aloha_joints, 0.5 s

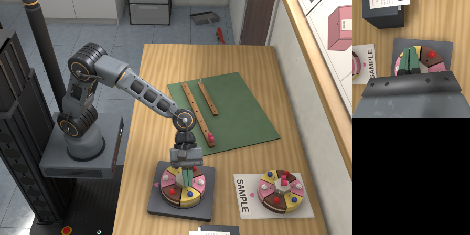R joints 22 15 101 -52 51 -91, 478 -296 114, 9 -70 -71, -99 -13 0, 1. Torso joints 283. Base. Camera 467 -886 1002, -3 70 -72, 100 4 0
[0.388, 0.255, 1.766, -0.904, 0.898, -1.580, 0.01, 0.283, 0.000, 0.000, 0.000]

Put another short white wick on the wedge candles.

[0.390, 0.272, 1.767, -0.915, 0.892, -1.557, 0.00, 0.283, 0.000, 0.000, 0.000]
